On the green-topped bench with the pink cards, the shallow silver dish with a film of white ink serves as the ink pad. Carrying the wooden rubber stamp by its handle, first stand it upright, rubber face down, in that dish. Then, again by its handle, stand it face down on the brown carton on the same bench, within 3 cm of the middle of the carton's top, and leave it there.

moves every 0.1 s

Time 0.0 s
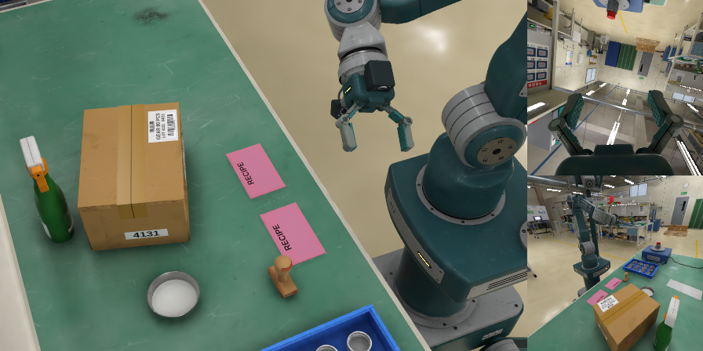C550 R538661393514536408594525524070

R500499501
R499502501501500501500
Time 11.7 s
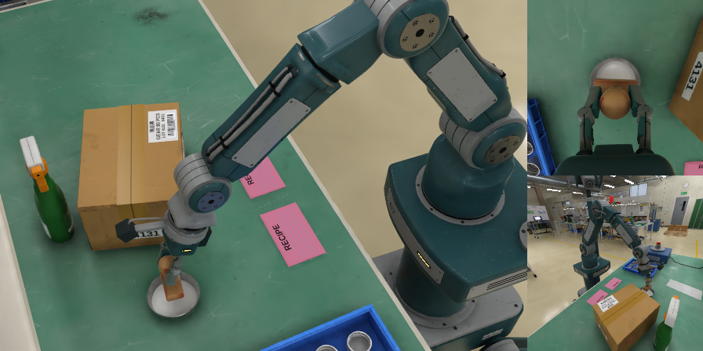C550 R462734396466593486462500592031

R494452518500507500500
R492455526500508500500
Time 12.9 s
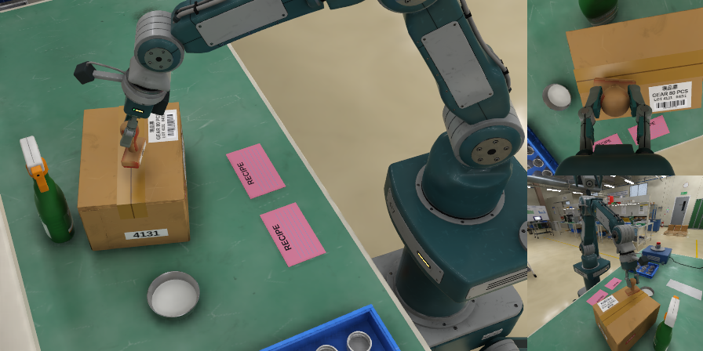C550 R443705444463593499498501600029

R490507530501503500500
R494508520501502501500
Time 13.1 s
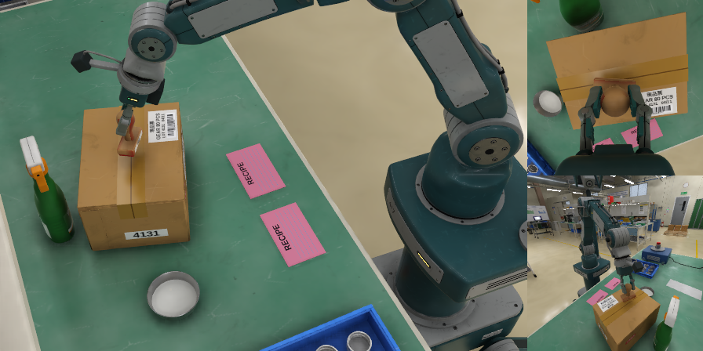C550 R441707451463593500500500600029

R498506511
hold
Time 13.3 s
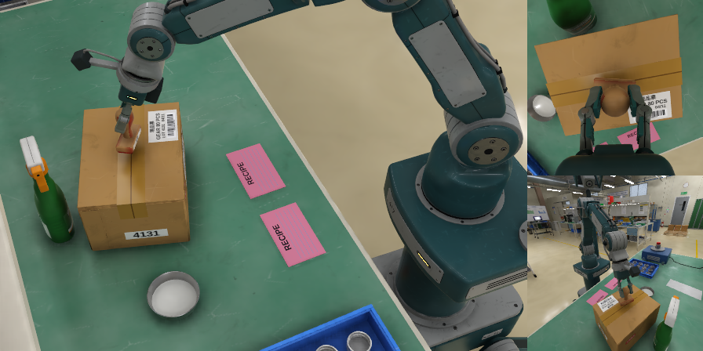C550 R440709454462593500501500600029

R501499500
hold
hold
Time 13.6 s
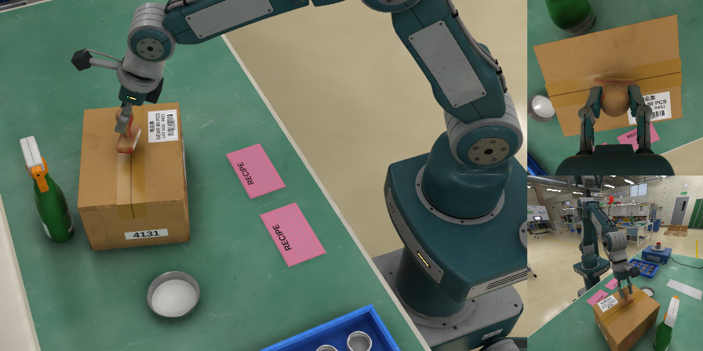C550 R440709454462593501501500600029

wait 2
R502498499
hold
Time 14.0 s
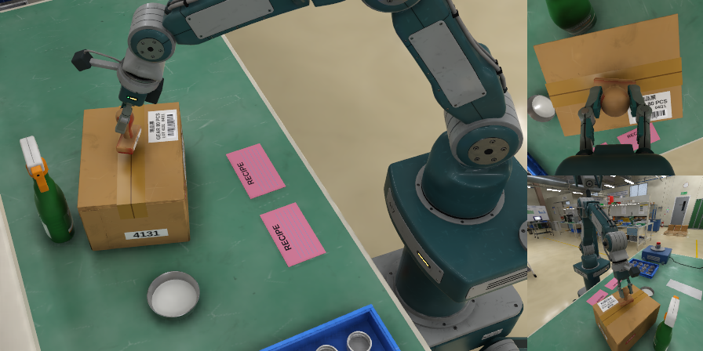C550 R440709454462593501501500600029

hold
hold
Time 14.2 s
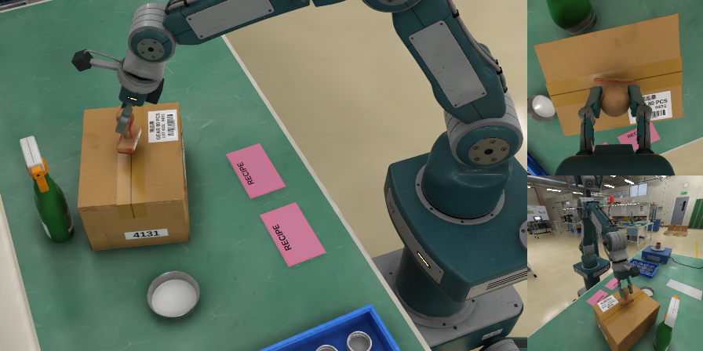C550 R440709453462593501501500600029

R501502498502500500500
R502506497504500500500
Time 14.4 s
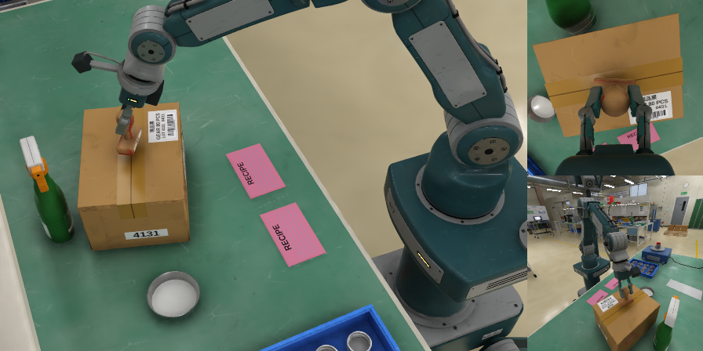C550 R440710453462593502501498600029

R503508497
R502508499
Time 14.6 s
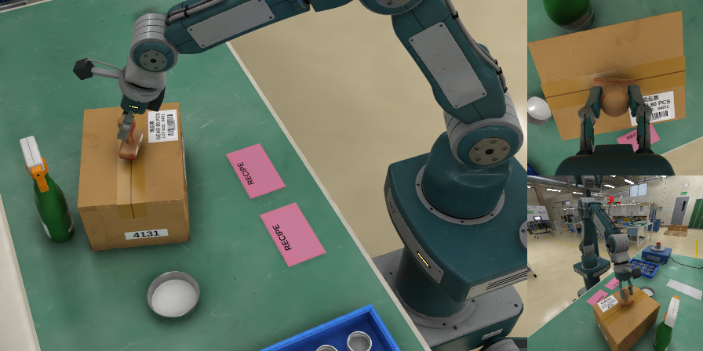C550 R441712452462593504501496600029

R501507500501500500500
R501505500
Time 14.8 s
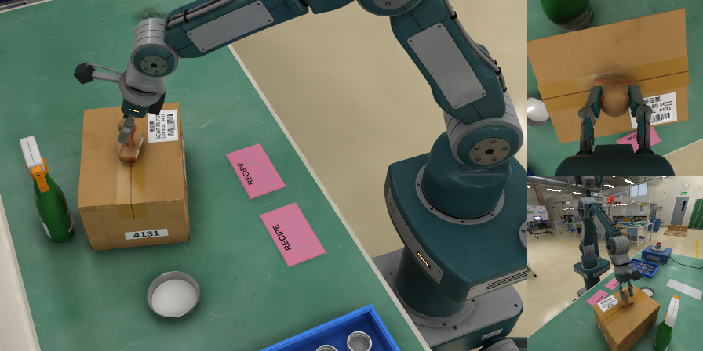C550 R440714452462593505501496600029

R501502500
hold
hold
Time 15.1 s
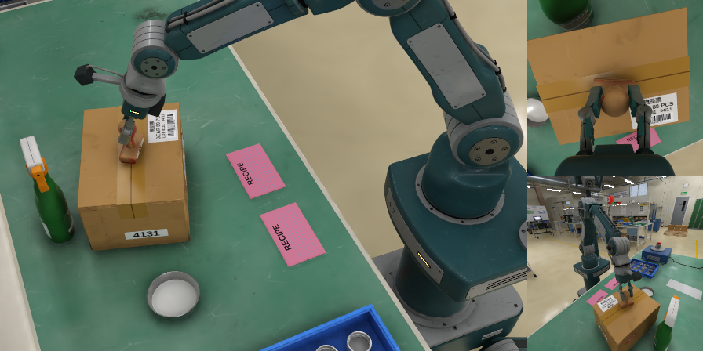C550 R440715452463593505501496600029

R501499501500500500540
R501499501500500500540
